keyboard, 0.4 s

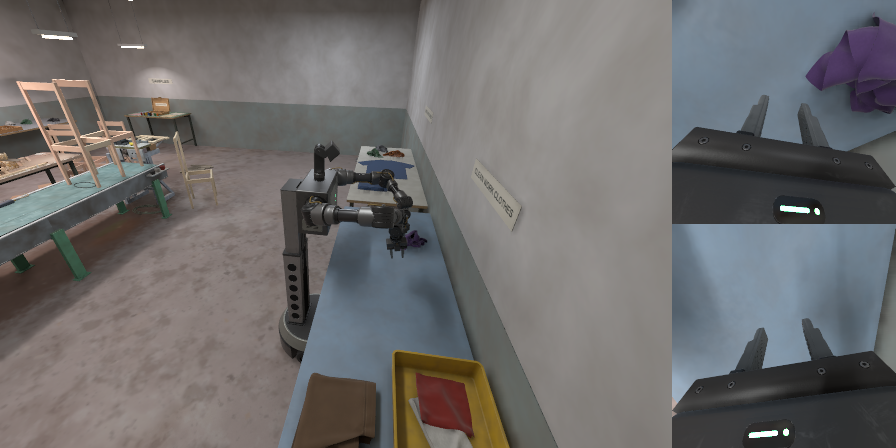R 374 971 1309, 18 98 12, 98 -17 -9, 49. L 460 1060 1614, 1 100 1, 86 -2 50, 42. Base. Camera 1180, 1 50 86, 100 -2 0

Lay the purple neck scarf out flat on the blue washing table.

L> d13 f50 w19 q16 x3
